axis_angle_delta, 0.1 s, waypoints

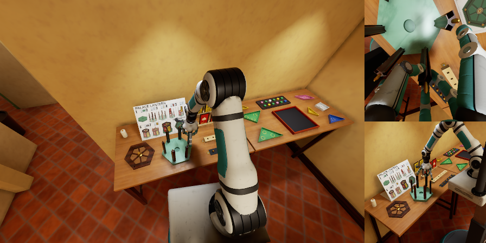R 563 51 1019, 0 0 -100, 19 -98 0, 8, tips 0 -11 146, 89 -29 145, 7 10 146, -7 10 146, -89 -29 145. Base. Camera 20 177 1816, 64 -8 -76, -13 -99 0

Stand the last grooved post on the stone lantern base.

position: 0.0 0.0 -0.3; gripper: 0.0; thumb: 0.0 2.1 -1.5; index: 0.0 0.0 0.0; middle: -1.2 -1.6 -1.3; ring: 1.3 -1.8 -1.4; little: 0.0 0.0 0.0
base: 0.0 0.0 0.0
